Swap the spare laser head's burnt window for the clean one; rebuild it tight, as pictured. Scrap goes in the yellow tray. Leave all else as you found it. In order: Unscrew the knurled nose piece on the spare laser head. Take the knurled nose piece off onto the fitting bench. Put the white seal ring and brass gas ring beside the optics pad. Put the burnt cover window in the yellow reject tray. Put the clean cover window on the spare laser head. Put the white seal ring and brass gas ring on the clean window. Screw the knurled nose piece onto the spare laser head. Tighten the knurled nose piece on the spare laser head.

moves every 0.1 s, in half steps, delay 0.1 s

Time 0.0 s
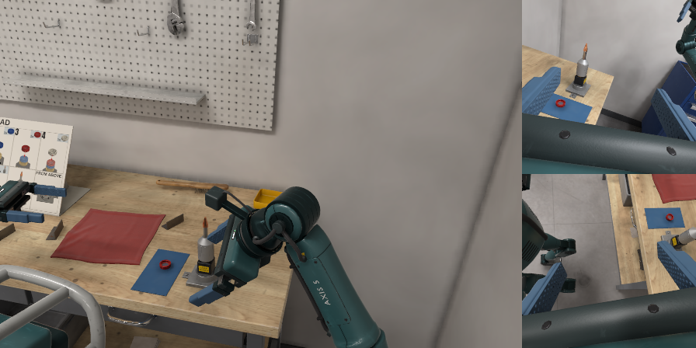C526 R481616392440573533514469594110e547638348 L387635465600507498499495400110e326685414

hold
R500496500 L500496500
R500486500e500486500 L500486500e500486500
R500474500e500472500 L500472500e500472500
R500460500e500460500 L500460500e500460500
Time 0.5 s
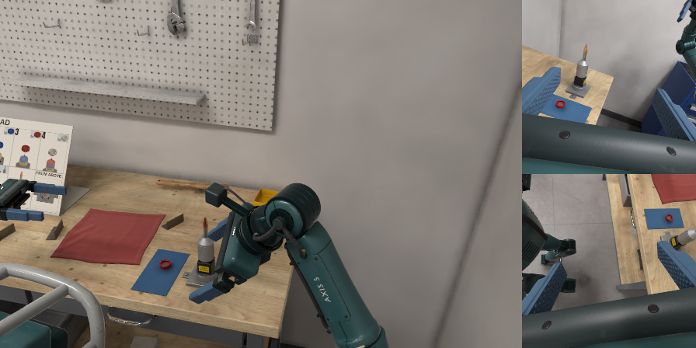C526 R481614392440573533514469594110e546637348 L387632465600507498499495400110e326684415

R500452500e497454501 L500452500e501454503
R500448500e495452502 L500448500e503450503
R500456500e497458501 L500456500e502458501
R500460500e500462500 L500462500e500462500
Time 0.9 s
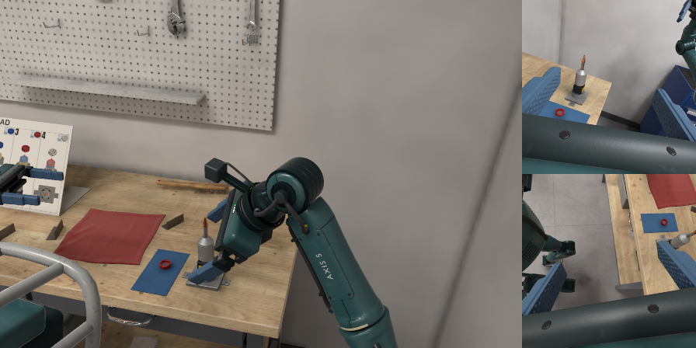C526 R481604392440573533514469594110e546628348 L387622465600507498499496400110e327674415

R500464500e502462501 L500464500e500462500
R500458500e500458500 L500458500e500458500
R500460500e501460498 L500460500e498458499
R500460500e500460500 L500460500e498460499
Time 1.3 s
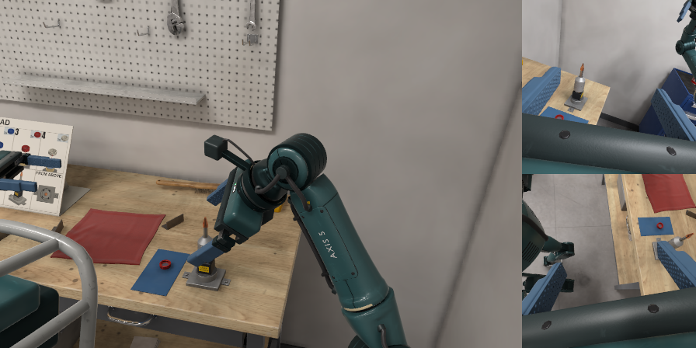C526 R481595392440573533514469594110e546619349 L387614465600507498498495400110e327665415

R500462500e502462501 L500462500e500462500
R500458500e500458500 L500458500e502458501
R500460500e500458500 L500460500e500458500
R500460500e500460500 L500460500e500458500
